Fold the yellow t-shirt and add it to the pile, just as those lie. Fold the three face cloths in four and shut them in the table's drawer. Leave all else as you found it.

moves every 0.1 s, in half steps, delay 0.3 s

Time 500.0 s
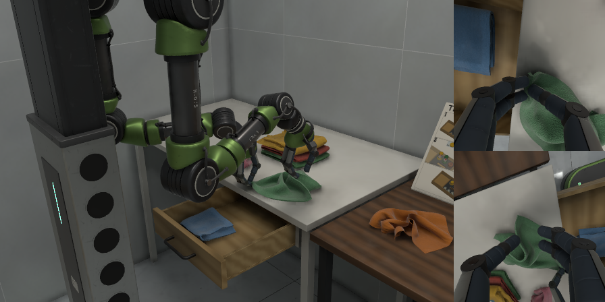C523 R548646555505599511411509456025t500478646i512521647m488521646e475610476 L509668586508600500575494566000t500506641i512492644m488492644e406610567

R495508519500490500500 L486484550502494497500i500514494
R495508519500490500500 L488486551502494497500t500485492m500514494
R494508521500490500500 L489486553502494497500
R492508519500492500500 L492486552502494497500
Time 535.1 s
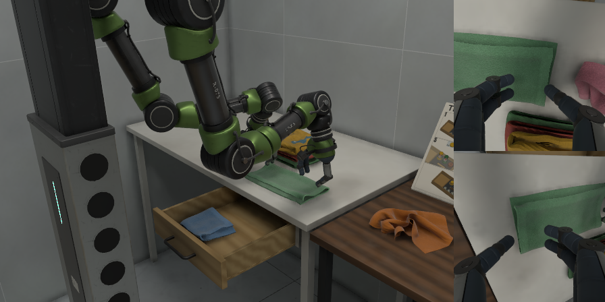C523 R558656563483593532442464573043t500469646i512530647m488530647e496607497 L524660608511599495438511577043t500530646i512470647m488470647e445604576

R497514510502500501500 L498532499
R497512508502500501500 L498526499502500501500
R496508505 L498518499
L497510500
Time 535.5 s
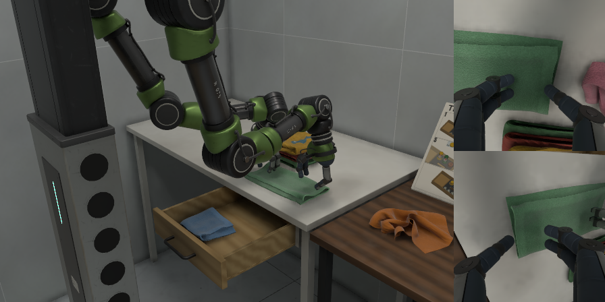C523 R558659565481592533442462572043t500469646i512530647m488530647e497607498 L525666608506600499438504578043t500530646i512470647m488470647e449602576

L495504503
L493504505t500494499i500504499m500505499
L493504505t500488497i500510498m500510498
L493504505t500480494i500516496m500516496
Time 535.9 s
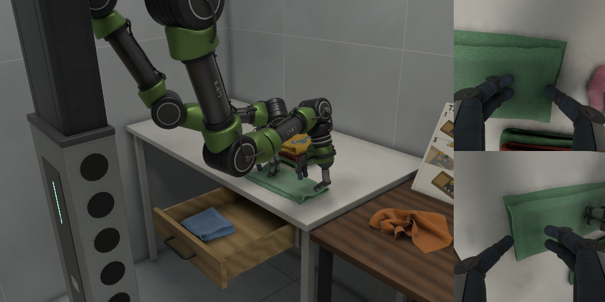C523 R557662566480592533442461572043t500469646i512530647m488530647e497607499 L525671608505600500438503578043t500530645i512470647m488470647e450601576

L493502505t500478492i500519495m500518495
L492500507t500482494i500516496m500516496
L492500507t500490497
L492500504t500494499i500507499m500507499
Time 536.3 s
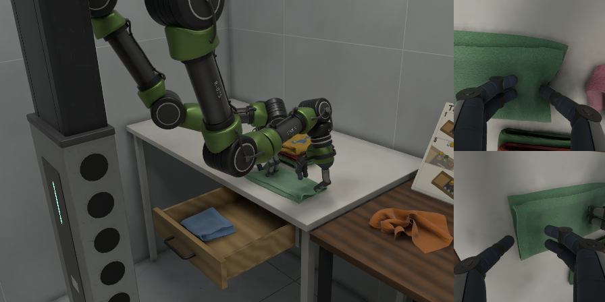C523 R557662566480592533442461572043t500469646i512530647m488530647e498607499 L525671609505600500438503578024t500519643i512478645m488478645e449602576

L492500504i500506499
L492502504t500494499i500506499m500506499
L493502505t500492497i500508498m500508498
L493502505t500487494i500512496m500512496
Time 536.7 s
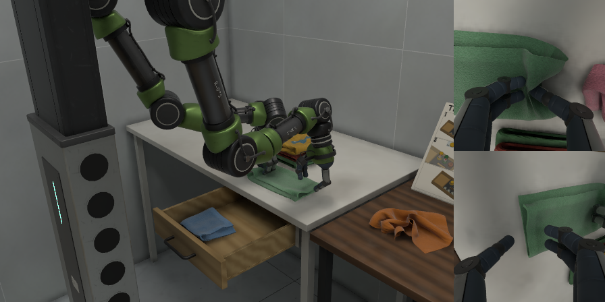C523 R557662566480592533442461572043t500469646i512530647m488530647e497607499 L524671610505600500438503578007t500510641i512487643m488487643e449602576

hold
Lt500488495
L494502501t500490496i500510497m500510497
Lt500487494i500512496m500513496
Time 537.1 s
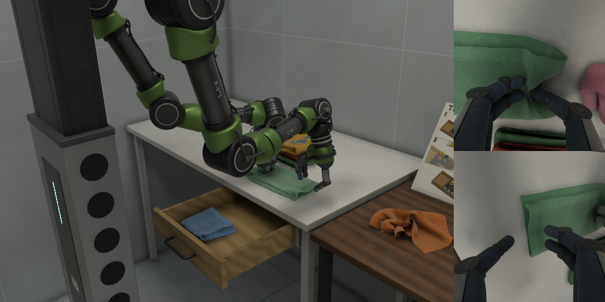C523 R557662566480592533442461572043t500469646i512530647m488530647e497607499 L523671611505600500438503578006t500510641i512487644m488487644e448602576

Lt500486493i500513495m500514495
Lt500485493i500514495
hold
hold
Lt500484493m500514495
hold
Lt500484492i500514494m500514494
Li500515494m500515494
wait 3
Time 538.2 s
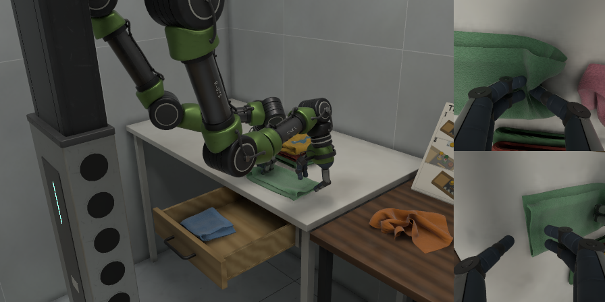C523 R557662566480592533442461572043t500469646i512530647m488530647e498607499 L523671611505600500438503578004t500509642i512488645m488488645e448602576

hold
L496502502494500495500
L495500503487500490500
L492496504478500483500
L492494504472500478500t500484492
L491492505467500474500
L492490507465500473500
L493490505465500473500t500484492
